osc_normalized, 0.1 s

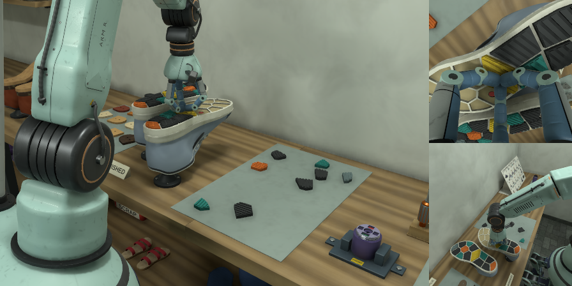R 360 176 168, 1 1 -100, -57 82 0, 0, tips 0 -9 132, 7 4 132, -6 4 132. Base. Camera -301 -620 542, 63 66 -41, 72 -70 0

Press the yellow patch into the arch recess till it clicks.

[0.000, 0.000, 0.000, 0.000, 0.000, 0.000, 1.00, 0.000, 0.000, 0.000, -0.006, -0.004, -0.006, 0.000, 0.000, 0.000, 0.000, 0.000, 0.000]
